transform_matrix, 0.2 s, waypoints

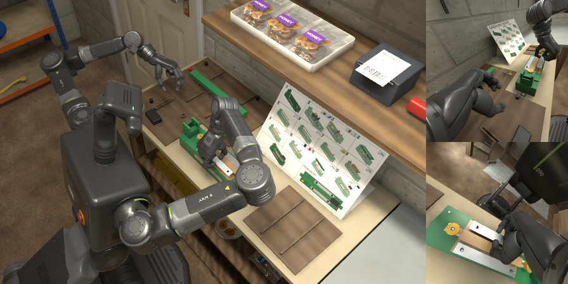R 416 -37 879, 27 -2 -96, -96 -14 -26, 8, tips 17 30 108, 18 61 108, 6 45 63, -10 43 56, -22 42 51. L 418 310 948, -12 -51 -85, -85 49 -18, 35, tips 15 -22 124, 23 -72 125, 6 -72 125, -10 -40 66, -22 -39 59. Base. Camera -15 -746 2000, 32 55 -77, 86 -51 0
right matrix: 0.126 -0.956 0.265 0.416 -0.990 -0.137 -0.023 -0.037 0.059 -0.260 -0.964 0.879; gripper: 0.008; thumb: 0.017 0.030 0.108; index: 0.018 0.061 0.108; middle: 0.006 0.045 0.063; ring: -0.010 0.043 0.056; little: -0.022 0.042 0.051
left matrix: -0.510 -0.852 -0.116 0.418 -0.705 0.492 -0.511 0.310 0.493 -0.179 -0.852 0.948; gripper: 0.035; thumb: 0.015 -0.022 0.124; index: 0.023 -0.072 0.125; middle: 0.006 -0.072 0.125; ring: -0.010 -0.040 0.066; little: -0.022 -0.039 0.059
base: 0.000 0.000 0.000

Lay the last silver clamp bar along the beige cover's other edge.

right matrix: 0.119 -0.948 0.295 0.417 -0.990 -0.137 -0.039 -0.038 0.077 -0.287 -0.955 0.876; gripper: 0.000; thumb: 0.017 0.035 0.103; index: 0.019 0.053 0.104; middle: 0.006 0.045 0.064; ring: -0.010 0.043 0.057; little: -0.021 0.042 0.051
left matrix: -0.510 -0.852 -0.116 0.418 -0.705 0.492 -0.511 0.310 0.492 -0.179 -0.852 0.948; index: 0.023 -0.071 0.125
